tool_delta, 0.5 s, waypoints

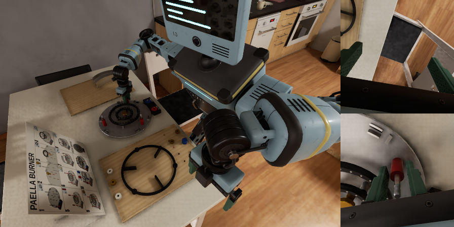R -298 770 931, 0 100 0, 38 0 92, 30. L 93 461 206, 0 100 0, 62 0 -79, 110. Base. Camera 815, -1 70 72, 100 1 0

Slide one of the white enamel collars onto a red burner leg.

R500500451
